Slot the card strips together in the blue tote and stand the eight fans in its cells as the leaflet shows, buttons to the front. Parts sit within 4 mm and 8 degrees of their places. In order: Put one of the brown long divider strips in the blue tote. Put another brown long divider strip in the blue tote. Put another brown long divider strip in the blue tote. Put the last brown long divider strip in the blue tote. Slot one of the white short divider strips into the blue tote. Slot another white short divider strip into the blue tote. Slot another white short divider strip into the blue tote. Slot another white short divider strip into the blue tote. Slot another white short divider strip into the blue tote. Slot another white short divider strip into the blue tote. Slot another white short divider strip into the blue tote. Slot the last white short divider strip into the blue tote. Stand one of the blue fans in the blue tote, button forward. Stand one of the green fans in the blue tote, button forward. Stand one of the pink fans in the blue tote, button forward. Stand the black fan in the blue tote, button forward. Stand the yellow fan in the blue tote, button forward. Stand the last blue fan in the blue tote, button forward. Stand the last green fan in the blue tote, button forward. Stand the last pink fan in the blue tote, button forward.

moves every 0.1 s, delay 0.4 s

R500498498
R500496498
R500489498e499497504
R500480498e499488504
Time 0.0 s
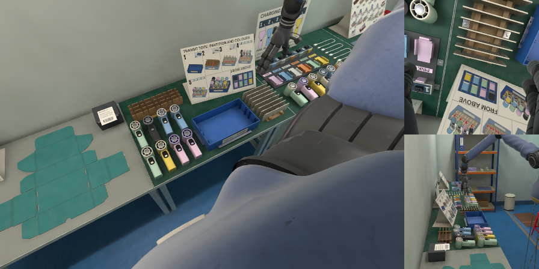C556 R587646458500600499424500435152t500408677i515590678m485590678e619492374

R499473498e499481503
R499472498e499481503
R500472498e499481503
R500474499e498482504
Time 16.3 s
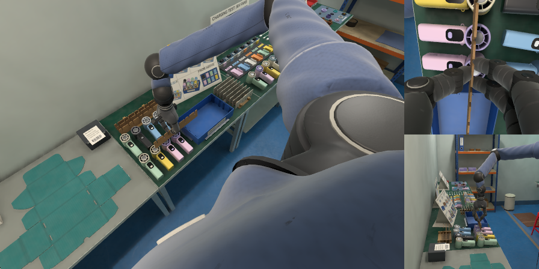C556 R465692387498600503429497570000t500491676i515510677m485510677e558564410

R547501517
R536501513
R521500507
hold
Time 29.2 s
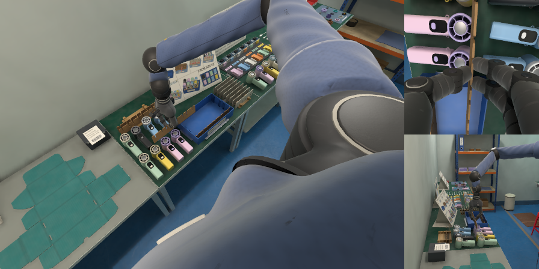C556 R461691396499600503429497570000t500490676i515509677m485509677e559561410

R531499514
R517500507
hold
hold
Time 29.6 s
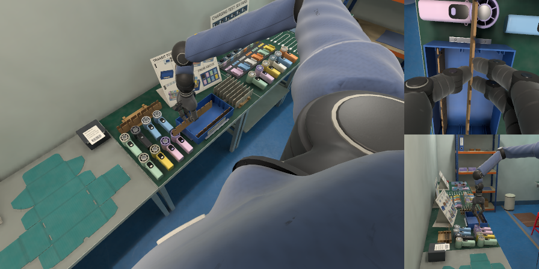C556 R484692406499600502429498570000t500490676i515509677m485509677e582560405

R500499498
hold
hold
hold
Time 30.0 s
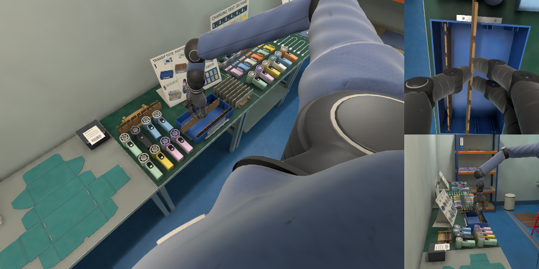C556 R492692410499600502429498570000t500490676i515509677m485509677e590560402

hold
R500498498
hold
hold
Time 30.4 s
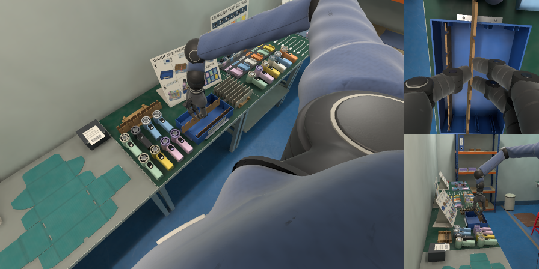C556 R493693410499600502429498570000t500490676i515509677m485509677e590560402

hold
R508501505501500502500t500520490i500484492m500483492
R516502511503500504500
R519503514
R515502512500500502500
R509502509
R505501505500501501500
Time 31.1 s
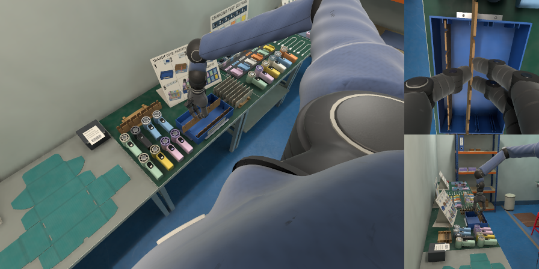C556 R495693412498600503429496570000t500490676i515509677m485509677e592560401

R502499501
R501498499
hold
hold
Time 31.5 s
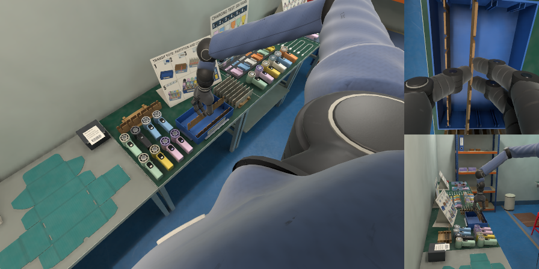C556 R500695417495600503429494570000t500490676i515509677m485509677e599560398

R500501500
R499503501499500500500
R500502501
R502500501
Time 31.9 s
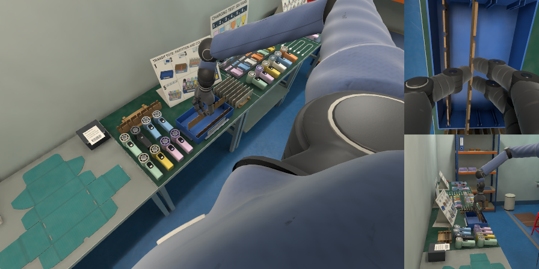C556 R501695417494600504429493570000t500490676i515509677m485509677e600560398

R502501500502500499500
R500503498503499498500
R498506497e493502503
R499506498e495501502
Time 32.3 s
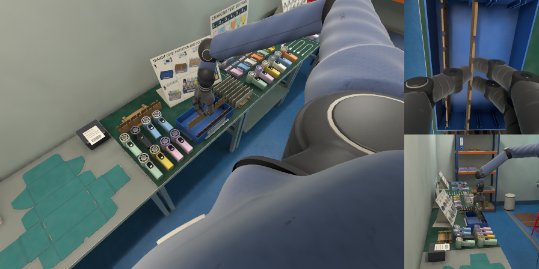C556 R501696418494600503429494570000t500490676i515509677m485509677e599560398

R500504499
hold
R500498498
hold
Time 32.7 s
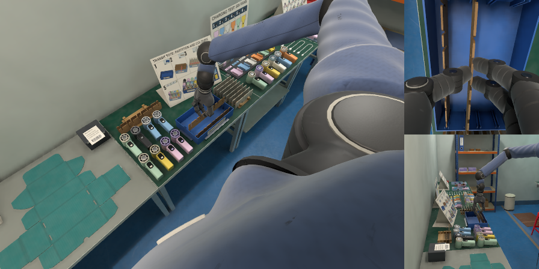C556 R501699418496600505429494570000t500490676i515509677m485509677e598561399

hold
hold
hold
R499498499
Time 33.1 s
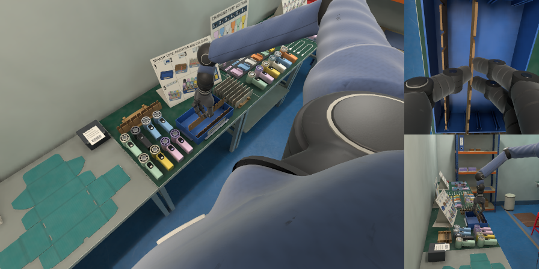C556 R501700418496600505429494570000t500490676i515509677m485509677e597561399

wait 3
R500508498
R500517498
R500522498
R499521499
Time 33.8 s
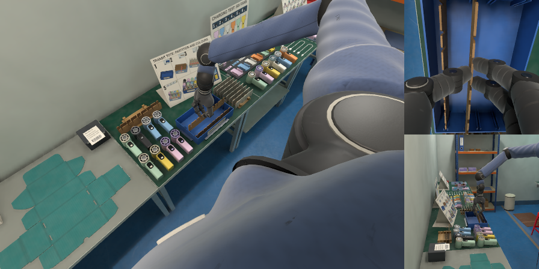C556 R500700418496600505429494570000t500490676i515509677m485509677e597561399

R500517499
R500510498t500519491i500483492
R500504498
hold
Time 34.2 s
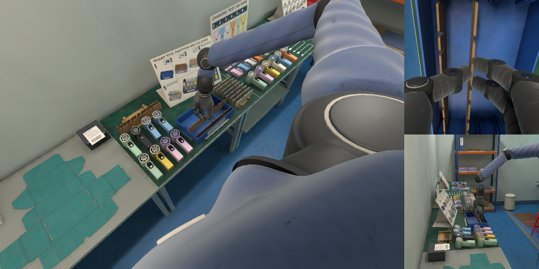C556 R500706418496600505429494570000t500490676i515509677m485509677e595564399

hold
hold
Rt500510496i500491496m500491496
Rt500500499i500499500m500499500
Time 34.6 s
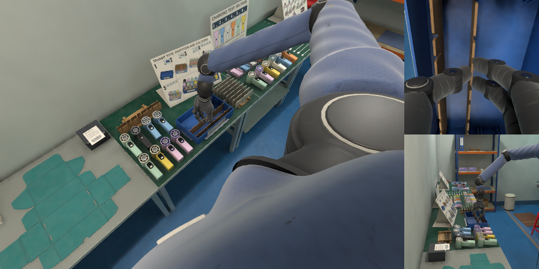C556 R500711418496600505429494570000t500490676i515509677m485509677e594567399

Rt500499500i500501500m500501500
Rt500498500i500503500m500503500
Rt500498500
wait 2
Rt500499500i500501500m500501500
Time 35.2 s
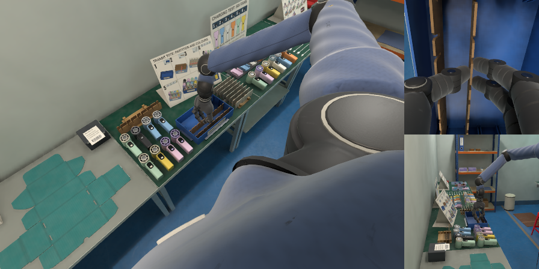C556 R500711418496600505429494570001t500487676i515510678m485511678e594567399

R500497499i500502500m500502500
R500496499t500499500
R500488498e500493501
R500475498
R491464499
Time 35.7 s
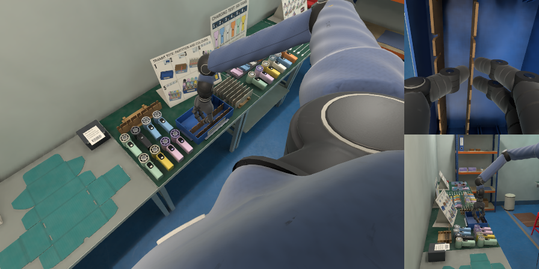C556 R500711418496600505429494570005t500485676i515513678m485513678e594567399

R478461500499501499500
R460469501
R445484503499500498500
R437496503e438506519
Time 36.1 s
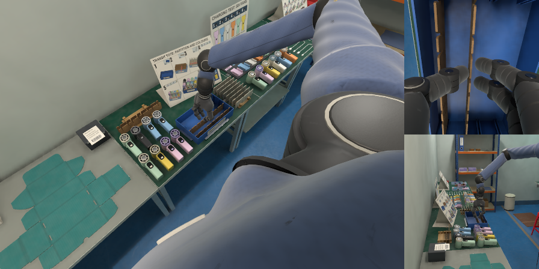C556 R500704418496600505429493570007t500485676i515514678m485514678e595564399

R435499503499500498500e435505517
R437499502498500499500e437506513
R438499502499500499500e436507510
R438499502499500499500e435506507
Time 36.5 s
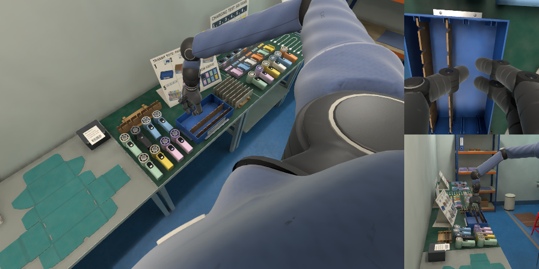C556 R482695419497600504429495570007t500485676i515514678m485514678e584562404

R437498502
R437498503499500499500
R437499503
R436499503500500499500
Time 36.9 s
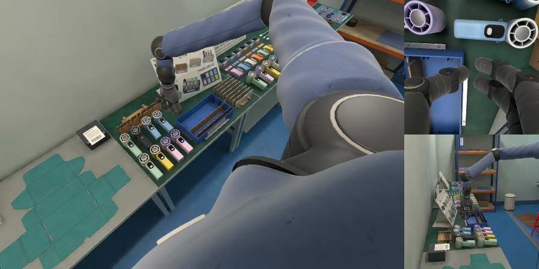C556 R457695421499600502429498570007t500485676i515514678m485514678e558563409

R437499503500500499500e433506490
R440501502500500499500e433505487
R443505502e435508484
R455512501500500500500
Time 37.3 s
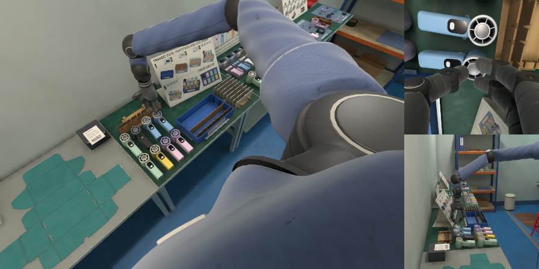C556 R431695423501600499429501570007t500485676i515514678m485514678e532566410

R471518501500500500500
R487517500
R496508499
hold
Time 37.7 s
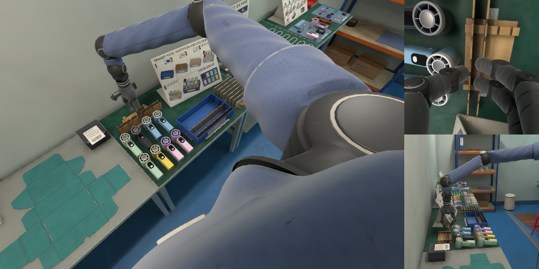C556 R406698424503600498429504570007t500485676i515514678m485514678e504568405

R500498498
hold
R500502498500500499500
R500508498498500498500
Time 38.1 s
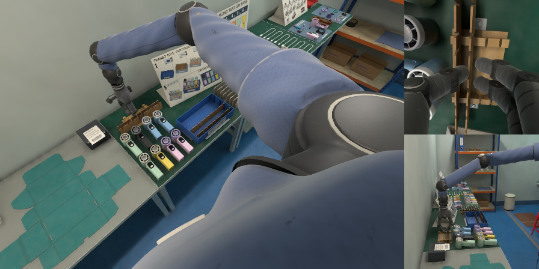C556 R401703424503600497429504570007t500485676i515514678m485514678e495573401

R500512498
R501512498499500499500
R500509499
R499507500
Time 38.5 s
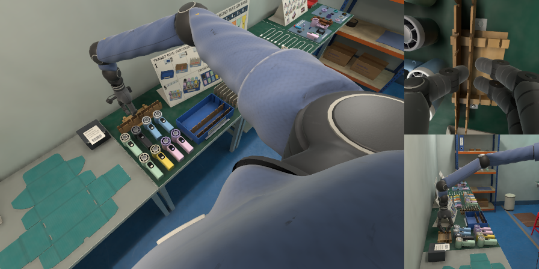C556 R401704424504600497429505570007t500485676i515514678m485514678e494573401

R498505500
hold
hold
hold
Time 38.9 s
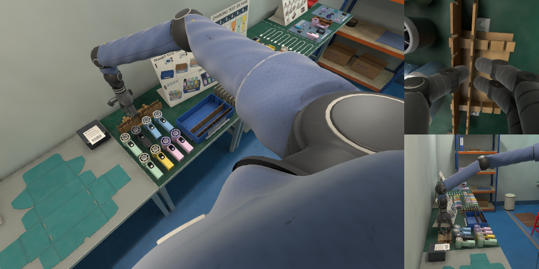C556 R401709424505600495429507570007t500485676i515514678m485514678e491577399

hold
hold
R501499499
hold
hold
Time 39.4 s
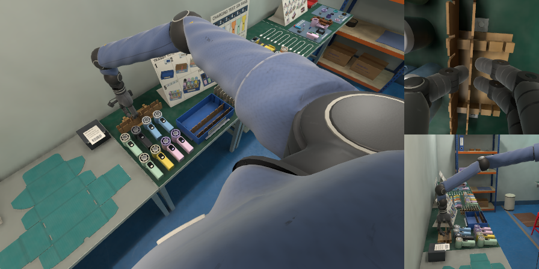C556 R401711425505600495429507570007t500485676i515514678m485514678e490578398

hold
Rt500504500i500496500m500496500
R501498498
Rm500496500
Rt500499500i500496500m500496500
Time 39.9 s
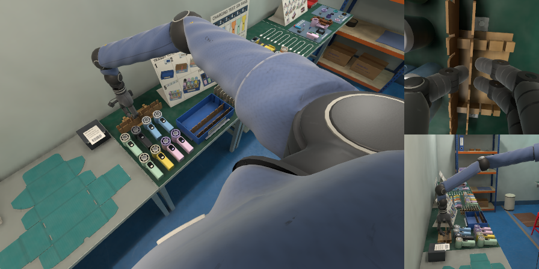C556 R401711425505600495429507570007t500485676i515514678m485514678e490578398

R500498498t500499500i500501500m500501500
Rt500508497i500495498m500495498
Rt500518492i500489495m500489495
Rt500523489i500483492m500483492
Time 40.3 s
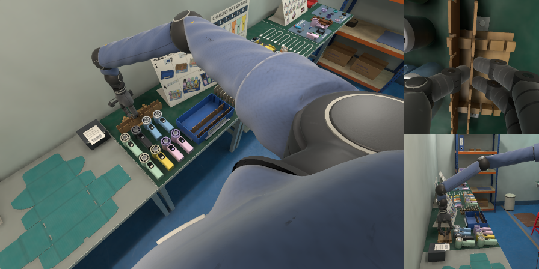C556 R401711425505600495429507570001t500487676i515511678m485511678e490578398

R500490498t500520489
R500476499t500520490i500483492m500483492e498487503
R502461496
R508451490500500501500e517467512
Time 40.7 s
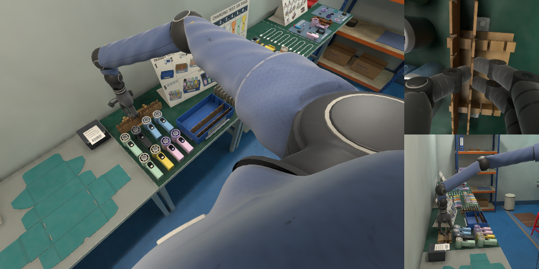C556 R401711424505600495429507570000t500490676i515510677m485510678e490578398

R521456479501500501500t500519490e529465516
R534470467501500501500e542475516
R543487456501500501500e549492514
R546494454501500502500e550499511
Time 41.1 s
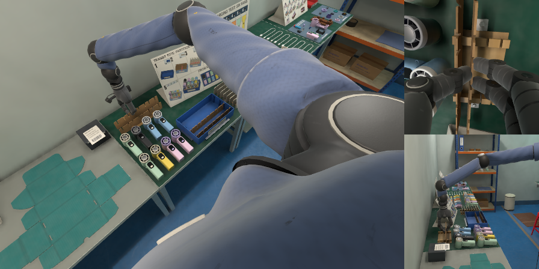C556 R402700423504600496429506570000t500490675i515510677m485510677e493572400

R548500455501500502500e550501509
R551501460501500501500
R556502470501500501500
R561500484
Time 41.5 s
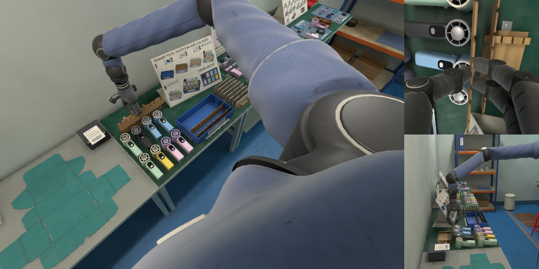C556 R416689410502600499429502570000t500490675i515510677m485510677e511561408

R564502499500500500500e562497501
R562502513e562496498
R559502523e559497495
R557502526
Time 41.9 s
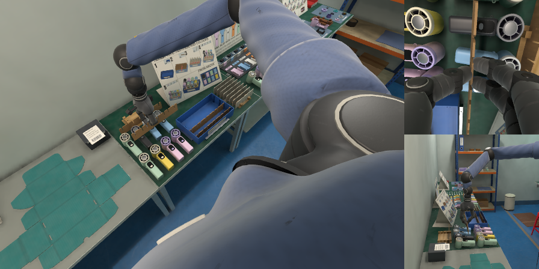C556 R437689396499600502429498570000t500490675i515510677m485510677e532560411

R555502527
R553501526
R546500523
R537500518
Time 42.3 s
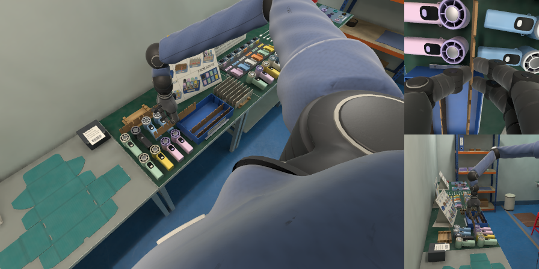C556 R462692403499600502429498570000t500490675i515510677m485510677e557560410

R524500511
R510499504
R501498500
hold
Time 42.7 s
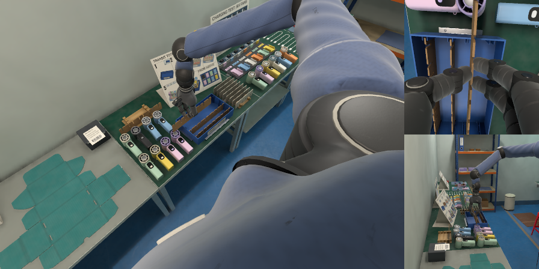C556 R483692414499600502429498570000t500490675i515510677m485510677e578559406

hold
R508501505501500501500
R516503512502500502500
R519503515501501503500
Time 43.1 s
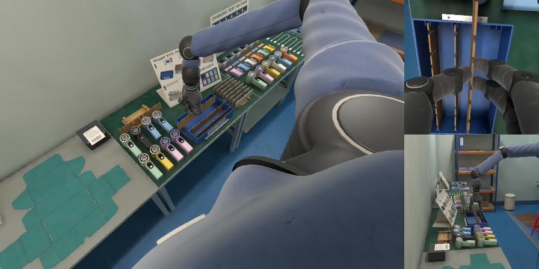C556 R487693416499600502429498570000t500490675i515510677m485510677e584559404

R515502514
R510501509500500501500
R504501504
R501500501
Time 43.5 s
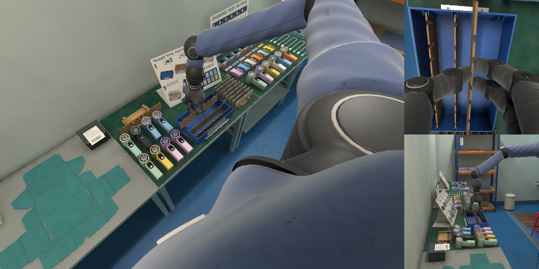C556 R491694419497600503429496570000t500490675i515510677m485510677e588559403

R501499499
hold
hold
R501501499
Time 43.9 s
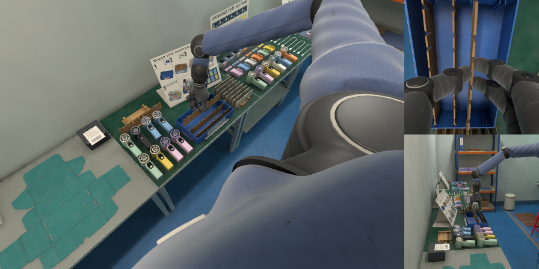C556 R494695423496600503429495570000t500490675i515510677m485510677e592559401

R501504499499500500500
R502503500
R502500501500500500500
R501501500502500499500
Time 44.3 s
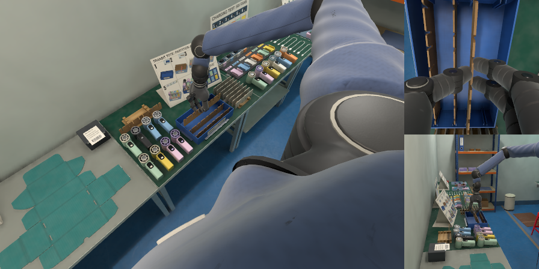C556 R495695423496600503429495570000t500490675i515510677m485510677e592559401

R499503498503500498500
R499505497e492501503
R499506498
hold
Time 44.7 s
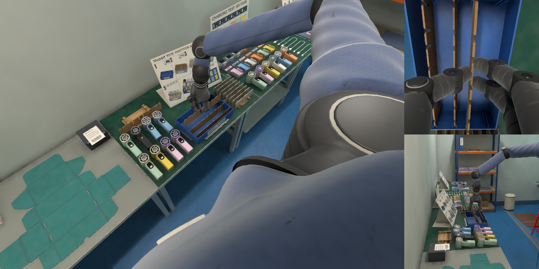C556 R495697424496600502429495571000t500490675i515510677m485510677e592560401

hold
hold
R500507498
R500516498
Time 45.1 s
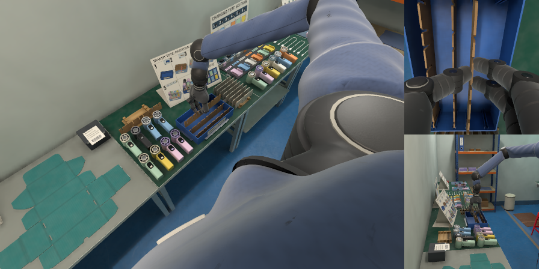C556 R495699424497600504429495570000t500490675i515510677m485510677e590560402

R500522498t500518491i500483492m500482492
R500520499
R500516498
R500511498
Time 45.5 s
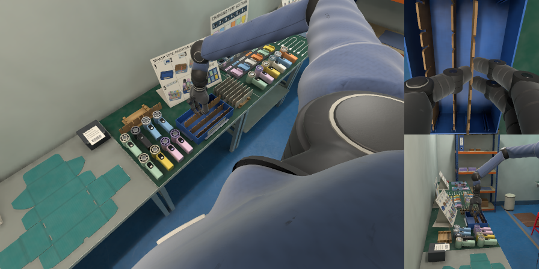C556 R495702424497600504429495570000t500490675i515510677m485510677e590561402

R501505498
hold
hold
Rt500509496i500491496m500491496
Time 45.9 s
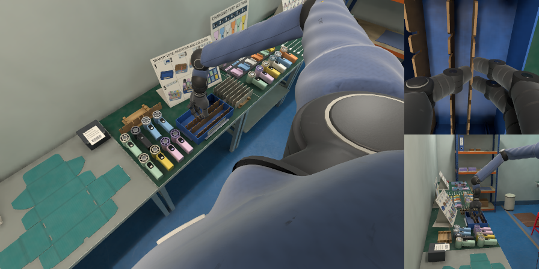C556 R495710423497600504429495570000t500490675i515510677m485510677e587565402

Rt500501500i500499500m500499500
Rt500498500i500501500m500501500
Rt500497500i500503500m500502500
Rm500502499
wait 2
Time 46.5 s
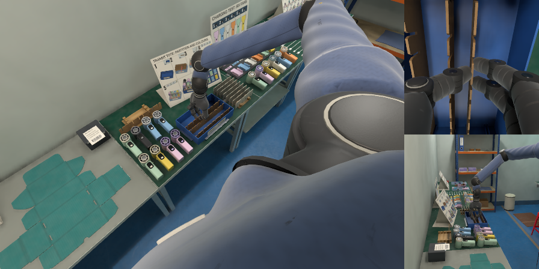C556 R495711423497600504429495570000t500490676i515510677m485510678e587566402

hold
hold
R499496499
R499487499
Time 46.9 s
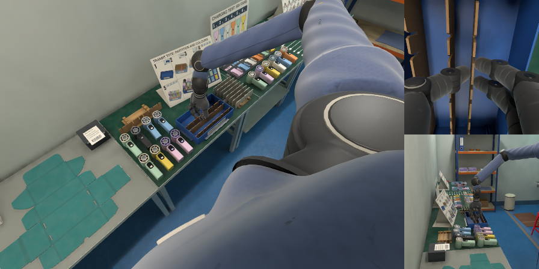C556 R495711423497600504429495570004t500487676i515513678m485513678e587566402

R499474499e505488500
R491465498t500498500e500485502
R475462497499500499500i500501501m500501501e485487507
R456470497t500498501e466495512
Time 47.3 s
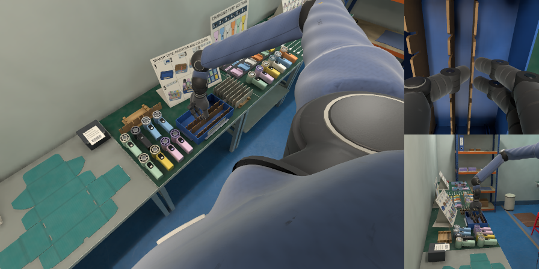C556 R495710423497600504429495570004t500487676i515513678m485513677e587566402

R442485496e446500516
R435496496499500498500e438507515
R434499496498499498500e436509512
R436499495e436508509
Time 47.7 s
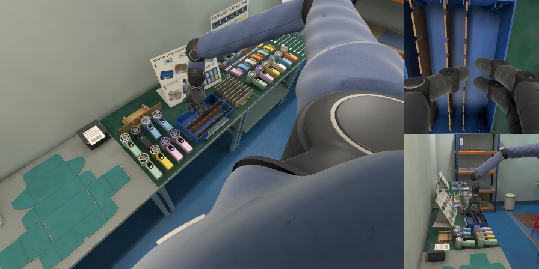C556 R488697424497600504429495571006t500485676i515514678m485514678e586560403

R437498496499500499500e437506506
R436498496e435507503
R435499496499500499500e435508499
R435499495e435509496
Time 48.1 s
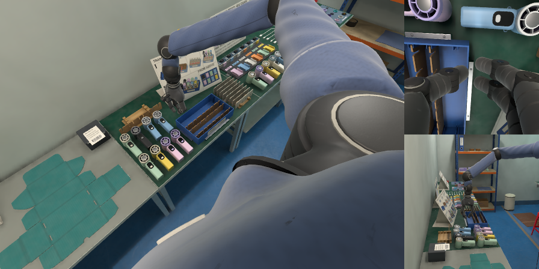C556 R463696422500600501429499570008t500484677i515514678m485515678e563562409

R435499495499500499500e433508493
R438501496e435508490
R441505497500500499500e437510486
R453511497500500500500e447512486
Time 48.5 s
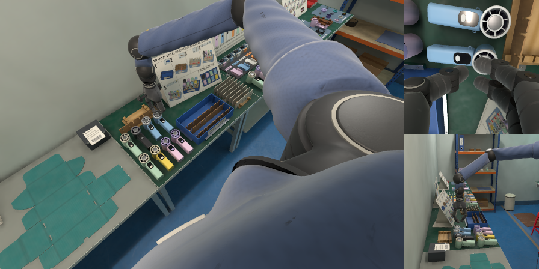C556 R436696421501600499429501570008t500484677i515514678m485515678e536564410

R470518497e462517488
R486517498
R496509498
hold
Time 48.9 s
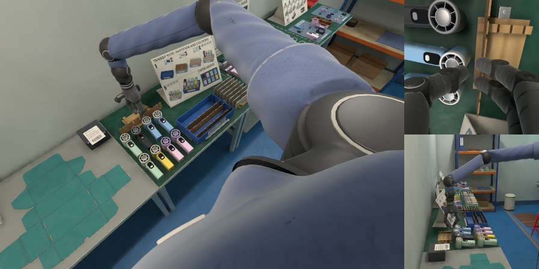C556 R411698420503600497429504570008t500484677i515514678m485515678e510567406

hold
hold
R499504500499500498500
R498510500497500497500
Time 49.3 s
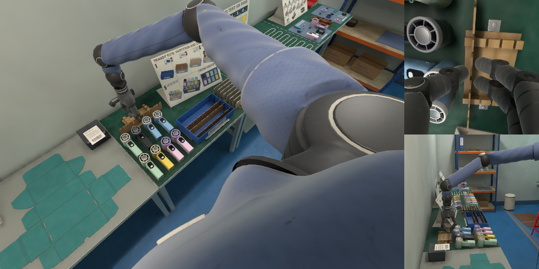C556 R406704420503600497429504570008t500484677i515514678m485515678e500571403

R498513499
R500512499
R501509500
R500506499
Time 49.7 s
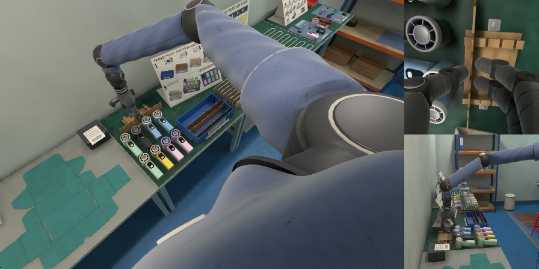C556 R405705420504600496429505570008t500484677i515514678m485515678e499572403

R499502499
hold
hold
hold
